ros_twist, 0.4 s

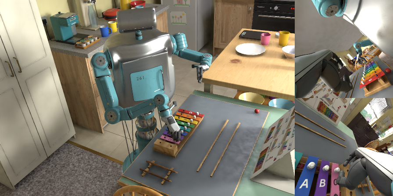R 453 2 72, 1 -5 -100, 100 8 0, 9, tips 18 29 107, 18 62 108, 6 44 65. L 159 321 182, 59 -49 -64, -49 41 -76, 19, tips 16 -23 106, 17 -71 108, 7 -44 74. Base. Camera 1517 -466 1098, -80 26 -54, 37 93 -9

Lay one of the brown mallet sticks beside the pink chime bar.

right_twist: {linear: {x: 0.120, y: -0.168, z: -0.002}, angular: {x: -0.32, y: 0.07, z: -1.13}}
right_gripper: {position: 0.013}
right_thumb: {thumb_x: 0.000, thumb_y: 0.000, thumb_z: 0.000}
right_index: {index_x: 0.000, index_y: 0.003, index_z: 0.000}
right_middle: {middle_x: 0.000, middle_y: -0.001, middle_z: 0.014}
left_twist: {linear: {x: 0.000, y: 0.000, z: 0.000}, angular: {x: 0.00, y: 0.00, z: 0.00}}
left_gripper: {position: 0.020}
left_thumb: {thumb_x: 0.000, thumb_y: 0.000, thumb_z: 0.000}
left_index: {index_x: 0.000, index_y: 0.000, index_z: 0.000}
left_middle: {middle_x: 0.000, middle_y: 0.000, middle_z: 0.000}
cmd_vel: {linear: {x: 0.000, y: 0.000}, angular: {z: 0.000}}
